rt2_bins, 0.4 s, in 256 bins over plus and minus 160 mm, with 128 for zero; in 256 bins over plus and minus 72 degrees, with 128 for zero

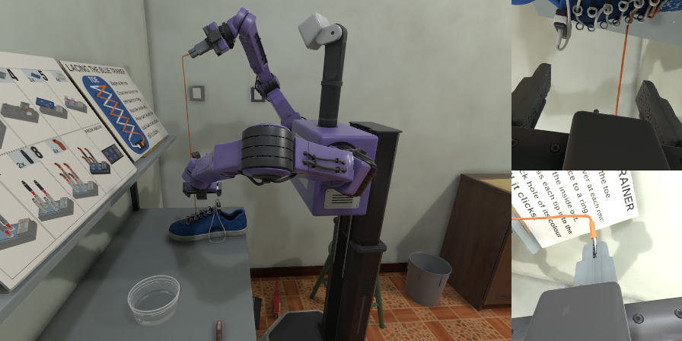R 495 -214 656, 87 -7 -49, 48 -17 86, 2. L 462 -44 186, 1 -79 -61, 100 2 0, 94. Base. Camera 379 862 567, -11 -94 -31, -99 10 2

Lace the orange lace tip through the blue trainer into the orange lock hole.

0 140 127 84 132 145 127 255 128 134 124 135 114 110 92 128 128 128
